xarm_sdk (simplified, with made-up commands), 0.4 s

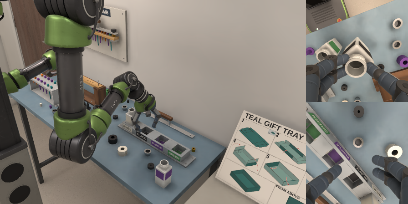R 410 -158 148, 6 -3 -100, -85 52 -7, 49, tips 0 -34 145, 12 32 147, -12 33 147. L 309 278 187, 1 0 -100, 41 91 0, 24, tips 0 21 145, 12 -20 147, -12 -20 147. Base. Camera -260 -781 804, 65 57 -50, 67 -74 3
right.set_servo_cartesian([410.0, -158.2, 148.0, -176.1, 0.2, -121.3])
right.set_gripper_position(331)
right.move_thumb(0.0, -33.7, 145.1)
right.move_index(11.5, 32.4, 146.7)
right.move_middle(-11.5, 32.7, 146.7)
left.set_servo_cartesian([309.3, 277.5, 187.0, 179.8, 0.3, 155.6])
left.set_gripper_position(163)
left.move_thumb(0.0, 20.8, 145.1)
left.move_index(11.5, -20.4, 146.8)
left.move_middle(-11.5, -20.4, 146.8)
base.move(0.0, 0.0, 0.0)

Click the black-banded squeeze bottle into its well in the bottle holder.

right.set_servo_cartesian([356.8, -271.8, 146.6, -171.6, -0.3, -152.5])
right.set_gripper_position(333)
right.move_thumb(0.0, -32.9, 145.8)
right.move_index(11.5, 32.0, 146.7)
right.move_middle(-11.5, 33.3, 146.7)
left.set_servo_cartesian([353.2, 192.4, 252.8, 179.6, 0.0, 149.4])
left.set_gripper_position(62)
left.move_thumb(0.0, 8.2, 141.2)
left.move_index(11.5, -10.2, 143.2)
left.move_middle(-11.5, -10.2, 143.2)
base.move(0.0, 0.1, 0.0)
